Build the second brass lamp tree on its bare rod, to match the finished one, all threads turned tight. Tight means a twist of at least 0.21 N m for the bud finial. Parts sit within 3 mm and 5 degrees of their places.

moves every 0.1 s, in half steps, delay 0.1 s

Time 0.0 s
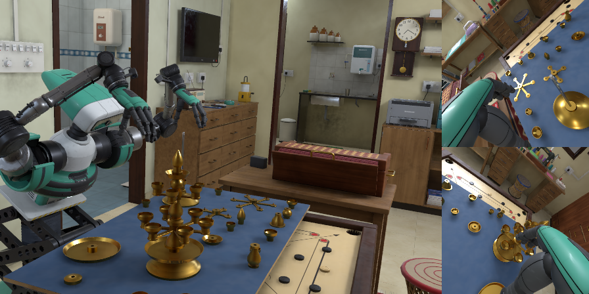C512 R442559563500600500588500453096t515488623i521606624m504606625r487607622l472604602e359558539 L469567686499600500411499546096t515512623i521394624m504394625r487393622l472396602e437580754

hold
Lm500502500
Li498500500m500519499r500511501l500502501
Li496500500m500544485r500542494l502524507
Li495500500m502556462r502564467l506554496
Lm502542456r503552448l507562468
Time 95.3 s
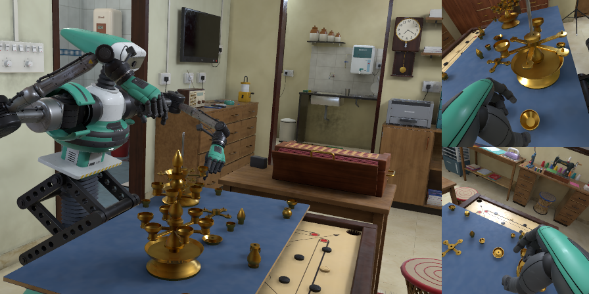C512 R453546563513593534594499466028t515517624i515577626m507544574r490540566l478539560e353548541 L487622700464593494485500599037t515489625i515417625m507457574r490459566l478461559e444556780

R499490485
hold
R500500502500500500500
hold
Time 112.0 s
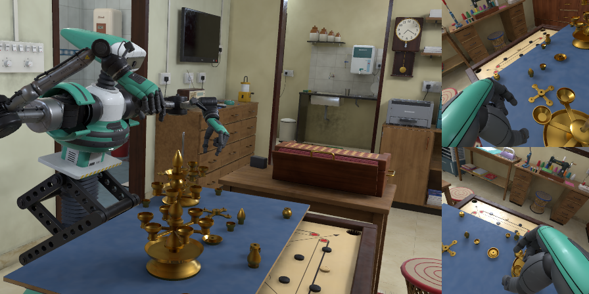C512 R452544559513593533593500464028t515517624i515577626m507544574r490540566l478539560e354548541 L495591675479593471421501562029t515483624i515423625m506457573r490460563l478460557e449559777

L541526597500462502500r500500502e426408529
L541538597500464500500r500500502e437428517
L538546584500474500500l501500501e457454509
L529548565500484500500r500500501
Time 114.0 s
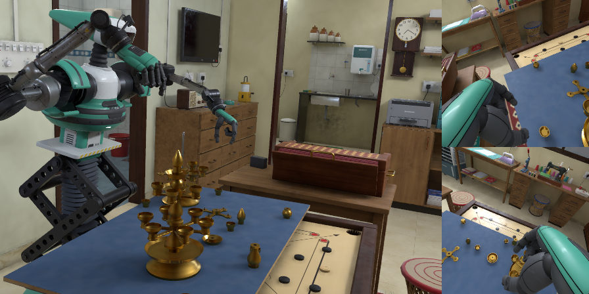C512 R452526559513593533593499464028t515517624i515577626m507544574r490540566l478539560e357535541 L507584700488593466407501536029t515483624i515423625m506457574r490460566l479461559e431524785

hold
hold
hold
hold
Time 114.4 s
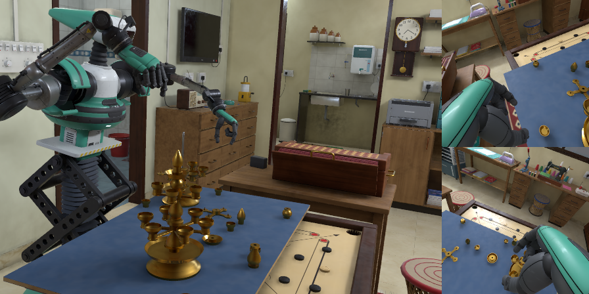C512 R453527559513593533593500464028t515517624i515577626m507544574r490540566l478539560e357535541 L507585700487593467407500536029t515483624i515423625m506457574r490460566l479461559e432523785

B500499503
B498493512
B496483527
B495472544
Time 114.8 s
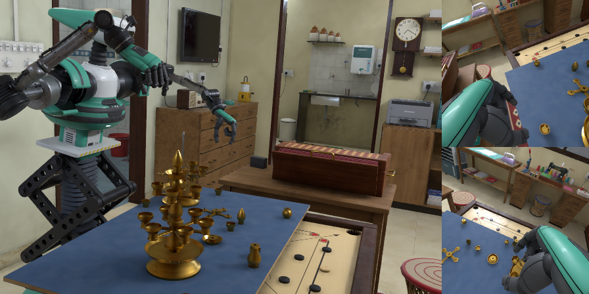C512 R454526560512593533594500466028t515517624i515577626m507544574r490540566l478539560e358535540 L505585702487593466406500534029t515483624i515423625m506457574r490460566l479461559e430523785

B494463557
B492457567
B492454573
L500500500 B493453575
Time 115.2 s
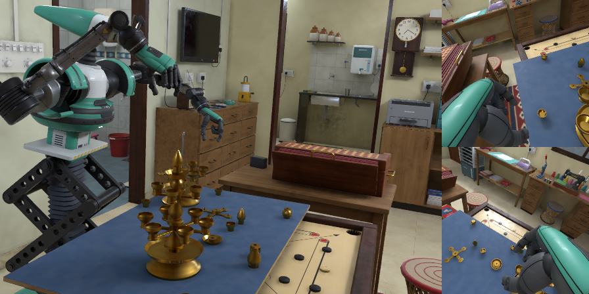C512 R463527561507593535598499482028t515517624i515577626m507544574r490540566l478539560e371535528 L490585709493593465402500518029t515483624i515423625m506457574r490460566l479461559e406523780

B493455572
B493459565
B494466554
B496475541
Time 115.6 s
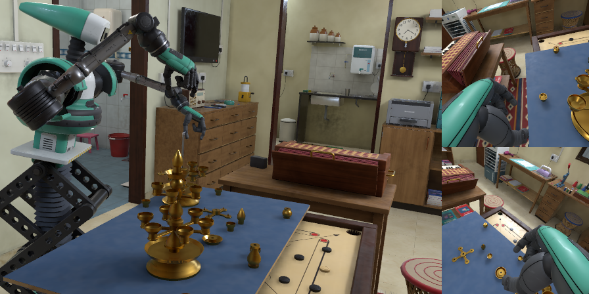C512 R473526565500593536600500501028t515517624i515577626m507544574r490540566l478539560e390535514 L472585716500593464400500499029t515483624i515423625m506457574r490460566l479461559e374523768

B498486524
hold
hold
hold
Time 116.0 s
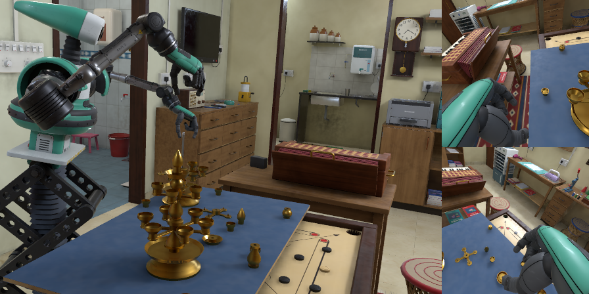C512 R477526567498593536600500507028t515517624i515577626m507544574r490540566l478539560e399535510 L467585718503593464400500493029t515483624i515423625m506457574r490460566l479461559e364524762

hold
hold
hold
hold
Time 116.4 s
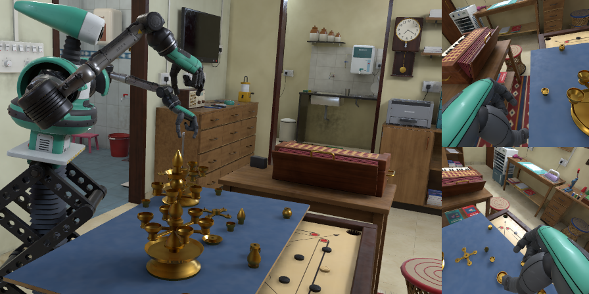C512 R477526567498593536600499507028t515517624i515577626m507544574r490540566l478539560e399535510 L466584718503593464400500493029t515483624i515423625m506457574r490460566l479461559e364524762

hold
hold
hold
R512504470t500497500i500502500
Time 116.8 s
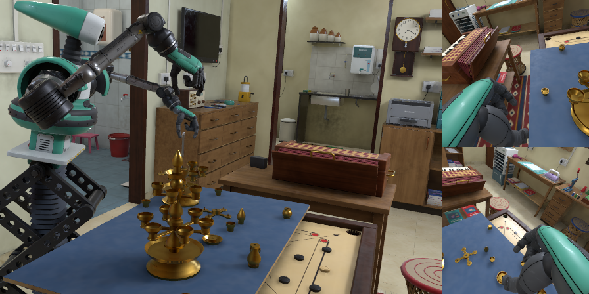C512 R477526567498593536600499507028t515517624i515577626m507544574r490540566l478539560e398535510 L466585718502593464400500493029t515483624i515423625m506457574r490460566l479461559e364524763

R527506442500502500500t500494500i500506500
R537510414500510500500
R539516402500516500500
R539522394500522500500
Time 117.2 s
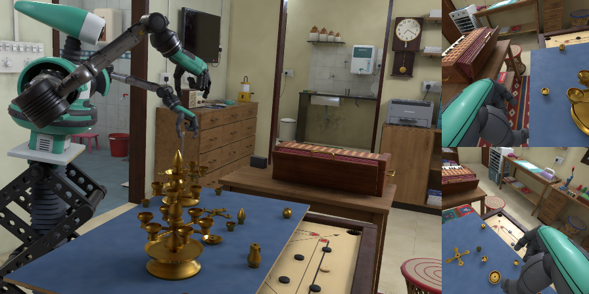C512 R482527555500593536600499503036t515512624i515582626m507544574r490540566l478539560e397534509 L466585718502593464400500493029t515483624i515423625m506457574r490460566l479461559e364524763

R537528391500524500500
R533536392500528500500
R529544394500530500500
R522554396500532500500
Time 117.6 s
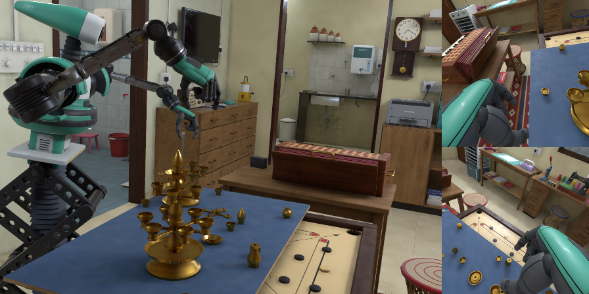C512 R489533534505593536599500486036t515512624i515583625m507544574r490540566l478539560e391532508 L466584718503593464400500493029t515483624i515423625m506457574r490460566l479461559e364524763

R517560399500532500500
R512570404500534500500
R507576409500534500500
R501584416500534500500e459466502
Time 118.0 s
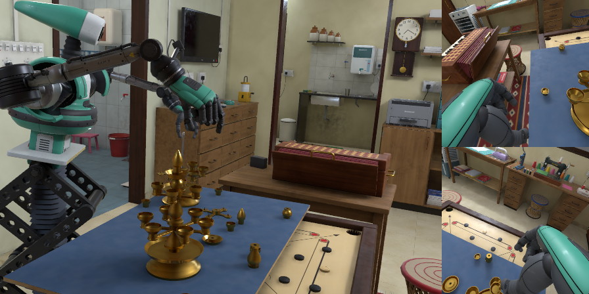C512 R492545514513593534593500464037t515511624i515583625m507544574r490540566l478539560e383525507 L466584718503593464400500493029t515483624i515423625m506457574r490460566l479461559e364524763

R496588422500536500500e469474502
R493594427500536500500
R488596432500536500500
R483600437500536502500
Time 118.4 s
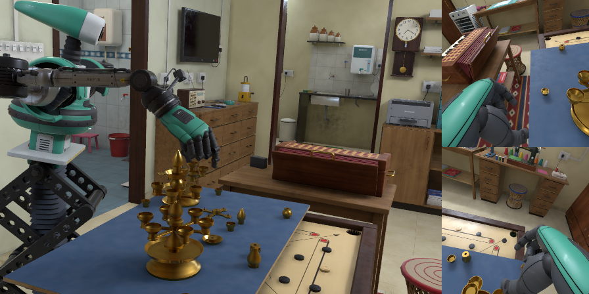C512 R490563498521593530582500443037t515511624i515583625m507544574r490540566l478539560e377521507 L466584718503593464400500493029t515483624i515423625m506457574r490460566l479461559e364524763

R481602443500534502500
R481604445500534500500
R483606445500532500500
R483606445498530500500
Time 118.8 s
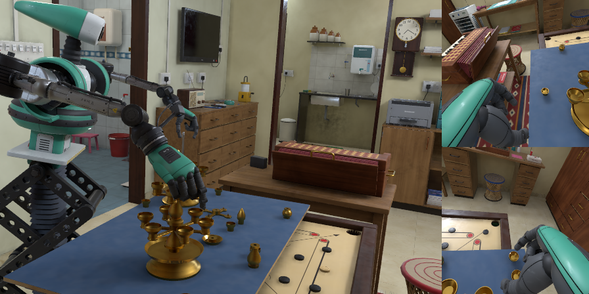C512 R486583487527593524566500425037t515511624i515583625m507544574r490540566l478539560e376519507 L466584718503593464400500493029t515483624i515423625m506457574r490460566l479461559e364524763

R485606446498530502500
R486606448500528502500
R490606451500526500500
R493598458500522500500
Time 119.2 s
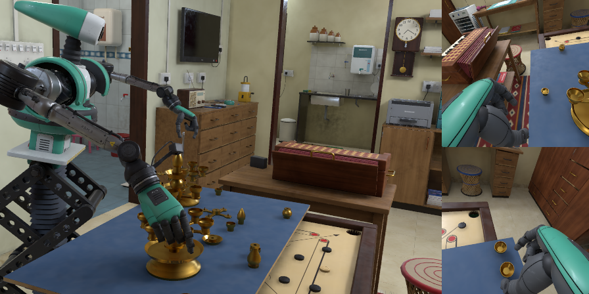C512 R483603476531593519550500414037t515511624i515583625m507544574r490540566l478539560e380525507 L466584718503593464400500493029t515483624i515423625m506457574r490460566l479461559e364524763

R497588467500518500500
R503572476
R509554488498506500500
R508530493
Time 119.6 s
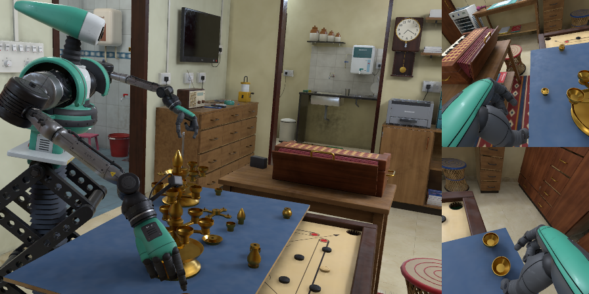C512 R482620471533593516542501409037t515511624i515583625m507544574r490540566l478539560e385534507 L466584718503593464400500493029t515483624i515423625m506457574r490460566l479461559e364524763

hold
R503504497500500502500
R503502497
hold
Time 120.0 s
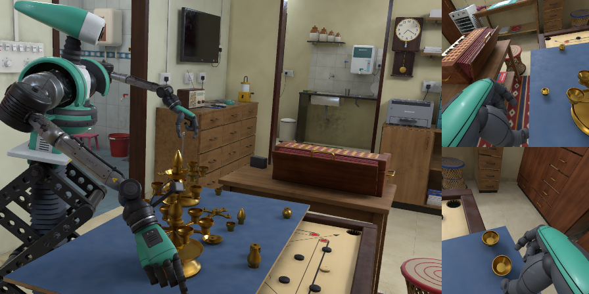C512 R482622471533593515541500409037t515511624i515583625m507544574r490540566l478539560e387537507 L466584718503593464400500493029t515483624i515423625m506457574r490460566l479461559e364524763

hold
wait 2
R505506495
R508506493
R508506493
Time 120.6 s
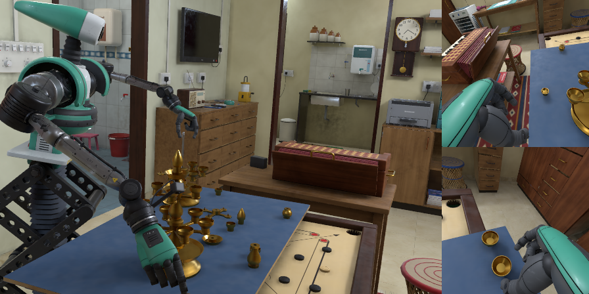C512 R482622470533593514541500409037t515511624i515583625m507544574r490540566l478539560e387537507 L466584718503593464400500493029t515483624i515423625m506457574r490460566l479461559e364524763

hold
hold
hold
R512518502t500503500i500496500
R517534508t501506500r500500499
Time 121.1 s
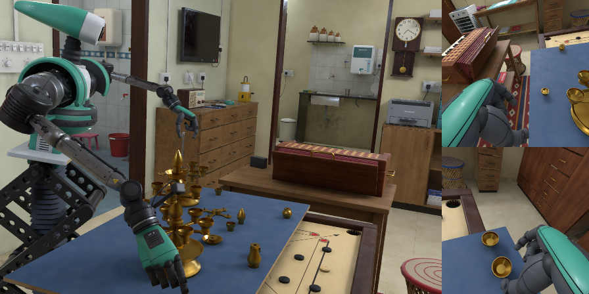C512 R483622470533593514541500409036t515511624i515583625m507544574r490540566l478539560e387538507 L466584718503593464400500493029t515483624i515423625m506457574r490460566l479461559e364524763

R519540508t500503500i500498500r500499500
R514534503t500503500i500498500r500499500
R510528500t500507499i500493499m500500499r500500499l501500499
R506522499t500504500i500495500m500500501r500501500l501500500
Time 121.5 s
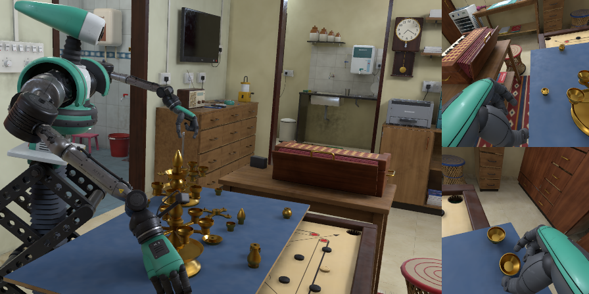C512 R486629472533593515541500409030t515516624i515579626m507544574r490540566l478539560e390543509 L466585718502593464400500493029t515483624i515423625m506457574r490460566l479461559e364524763

R504514499t500504500i500495500m500500501
R505508497t500503500i500501500r500500501
hold
Rt500500501
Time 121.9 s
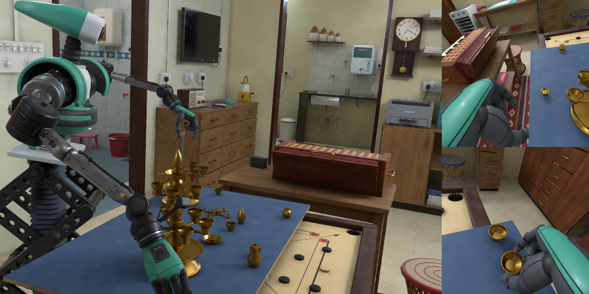C512 R486631472533593515541500409023t515521624i515575625m507544575r490540566l479539560e391545509 L466584718503593464400500493029t515483624i515423625m506457574r490460566l479461559e364524763

R503504497t500504500i500494500m500500499r500500499
R503506497t500509498i501488498m500500497r500500497l500500497
Rt501514496i502484497
Rt501513497m500500497r500500497
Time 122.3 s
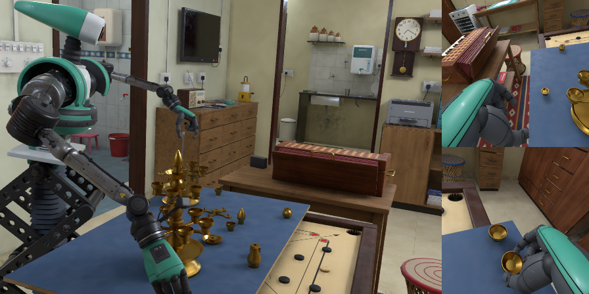C512 R486631472533593514541500409021t515522624i515573625m507544573r490540564l479539558e391545509 L466584718503593464400500493029t515483624i515423625m506457574r490460566l479461559e364524763

Rt501514497m500500497r500500497l501500498
Ri501486497m500500497l501500498
Rm500500497r500500497l500500498
Rm500500497r500500497l500500498
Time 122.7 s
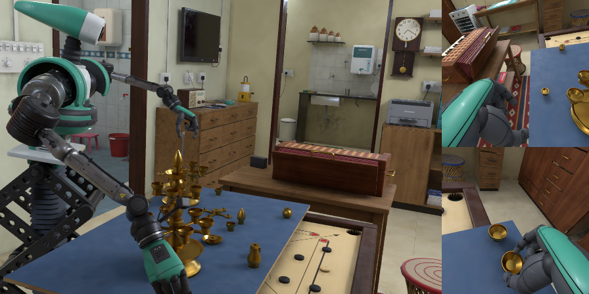C512 R486632472533593514541500409020t515523624i515572625m507544569r491540561l479540555e391545509 L466584718503593464400500493029t515483624i515423625m506457574r490460566l479461559e364524763

hold
Rm500500497r500501497l500501498
hold
R503506497m500500497l500501498
Rm500501498r499501499
hold
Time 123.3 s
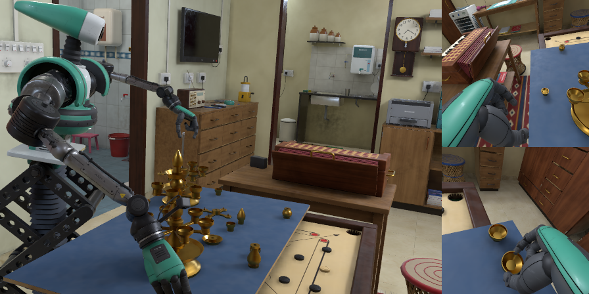C512 R486632472533593514541500409020t515523624i515572625m507544564r491541557l479541552e391546509 L466584718503593464400500493029t515483624i515423625m506457574r490460566l479461559e364524763

hold
R502492498m500500499r500501499l500501499
R504478501
R509462504500498500500
R512454511500496500500
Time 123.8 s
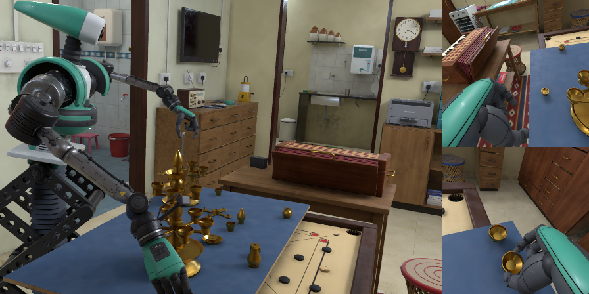C512 R486630472533593514541500409021t515523624i515572625m507545563r490542556l478542551e390544509 L466585718502593464400500493029t515483624i515423625m506457574r490460566l479461559e364524763

R519438525500492500500
R527426536500486500500
R535416548502480500500
R539414555502478500500
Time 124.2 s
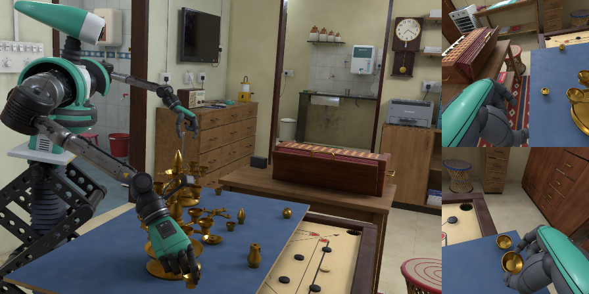C512 R489617477532593516545499411021t515523624i515572625m507545562r490542556l478542551e388538508 L466584718503593464400500493029t515483624i515423625m506457574r490460566l479461559e364524763

R542414562500476500500
R543416566500474500500
R544420571502472500500
R545424575502470500500
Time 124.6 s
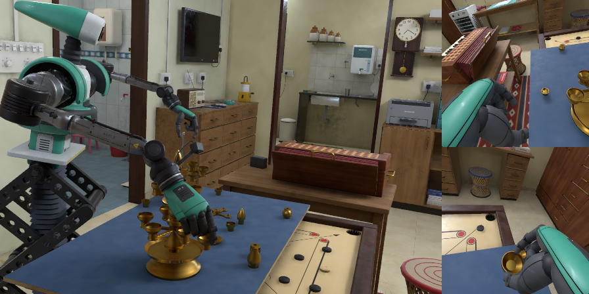C512 R497600490529594520559499419021t515523624i515572625m507545562r490542556l478542551e387534507 L466584718503593464400500493029t515483624i515423625m506457574r490460566l479461559e364524763

R538430582500470500500
R530436590500470500500
R518446598502468500500
R509456604502468500500
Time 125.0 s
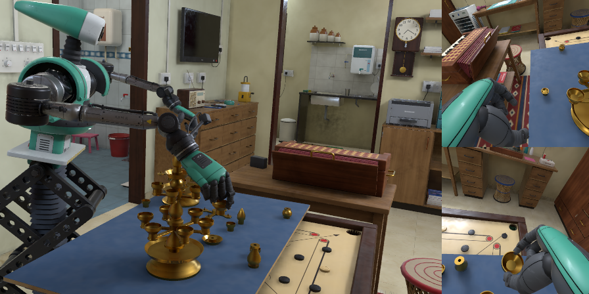C512 R504585507524594526574500433021t515523624i515572625m507545562r490542556l478542551e389535508 L466584718502593464400500493029t515483624i515423625m506457574r490460566l479461559e364524763

R498468606500468498500
R491476611500466498500
R483484611502466500500
R478490612502464500500
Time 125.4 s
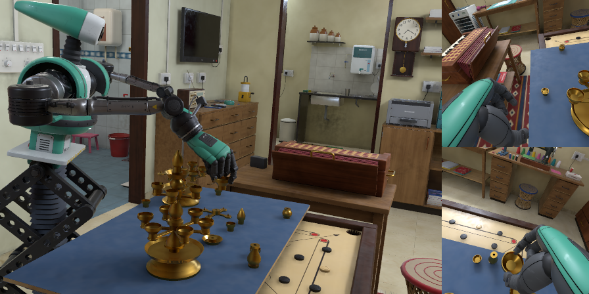C512 R503577530518593531587499452021t515523624i515572625m507545562r490542556l478542551e390535508 L466584718502593464400500493029t515483624i515423625m506457574r490460566l479461559e364524763

R475498609502464500500
R471502608502464500500
R467506608502466500500
R463508607500466500500
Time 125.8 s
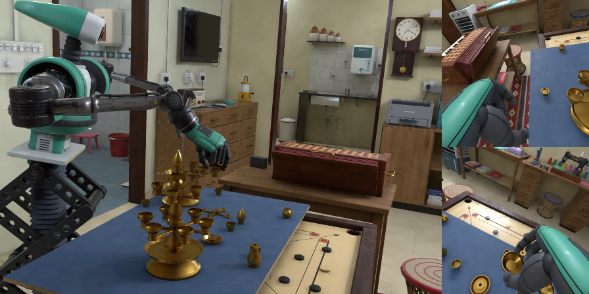C512 R498576553510593535597500474021t515523624i515572625m507545562r490542556l478542551e391536508 L466584718502593464400500493029t515483624i515423625m506457574r490460566l479461559e364524763

R461512606500466500500e517510506
R459514606500464500500e525514509
R459516606502466500500e527520510
R457520605502466502500
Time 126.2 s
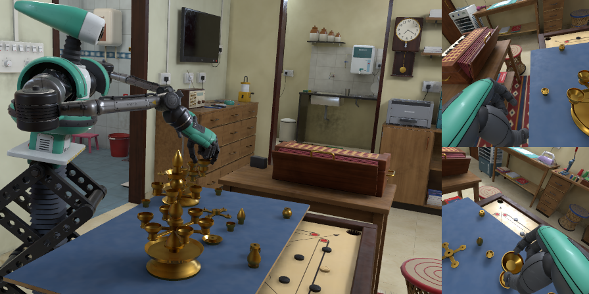C512 R489577575501594535600499498021t515523624i515572625m507545562r490542556l478542551e394539509 L466584718503593464400500493029t515483624i515423625m506457574r490460566l479461559e364524763

R458518603502466500500
R456520603500468500500
R454522603500468500500
R456522603500470500500
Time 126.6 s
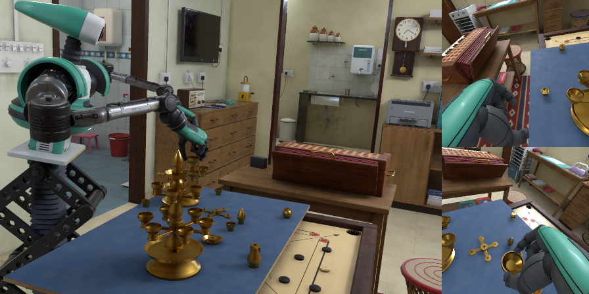C512 R480581597493593535598500522021t515523624i515572625m507545562r490542556l478542551e401545512 L466584718503593464400500493029t515483624i515423625m506457574r490460566l479461559e364524763

R456524603502470500500
R456526603502472500500
R456528601502472500500
R454528601500474500500e555544559
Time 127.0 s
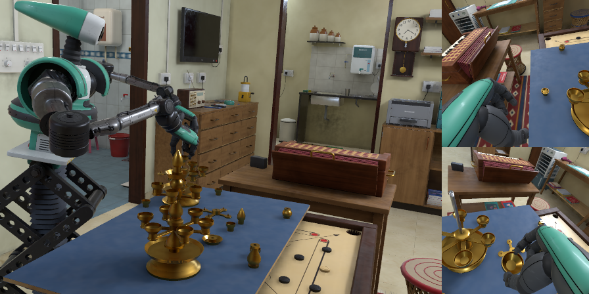C512 R470586618486593533591500541021t515523624i515572625m507545562r490542556l478542551e410555520 L466584718503593464400500493029t515483624i515423625m506457574r490460566l479461559e364524763

R454532601500476500500e554542565
R455534599500478500500
R459538587500480500500
R466540575500484500500
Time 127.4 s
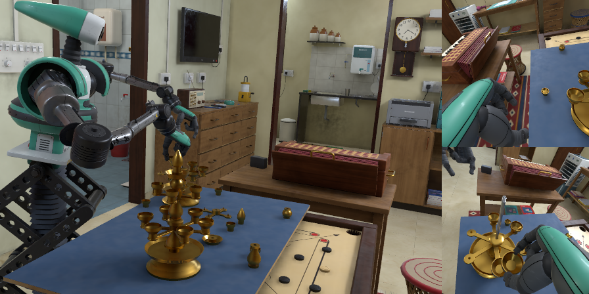C512 R460592639480593529582500557021t515523624i515572625m507545562r490542556l478542551e420564531 L466584718503593464400500493029t515483624i515423625m506457574r490460566l479461559e364524763

R474540554
R482534535502496500500
R491522514
hold
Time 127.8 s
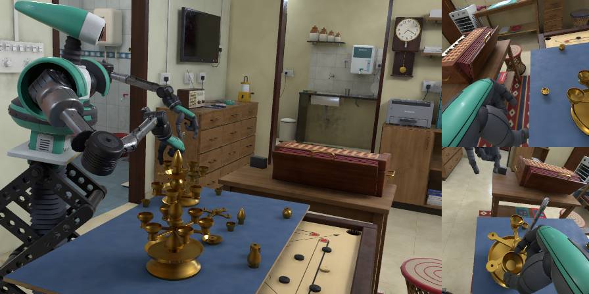C512 R454599651478593528578500563021t515523624i515572625m507545562r490542556l478542551e424570540 L466585718502593464400500493029t515483624i515423625m506457574r490460566l479461559e364524763

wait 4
R502500498
hold
hold
R492500507
